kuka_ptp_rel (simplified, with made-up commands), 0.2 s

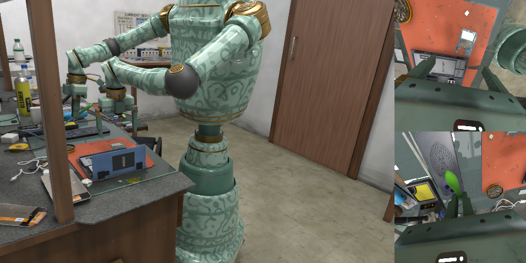R joints 61 38 -70 95 89 -101 82, 505 -200 99, 13 1 -99, -3 100 1, 11. L joints 64 11 -83 91 95 -112 -158, 410 0 84, -1 1 -100, -100 4 1, 110. Torso joints 346. Base. Camera 737 920 450, -55 -76 -35, -82 57 6

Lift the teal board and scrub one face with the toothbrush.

R: PTP_REL {A1 4.56, A2 -2.49, A3 0.27, A4 -11.71, A5 11.49, A6 -6.36, A7 -5.69}
R: GRIP(0.1)
L: PTP_REL {A1 -1.74, A2 -6.43, A3 -1.35, A4 -6.26, A5 -3.56, A6 1.99, A7 -1.48}
L: GRIP(103.0)
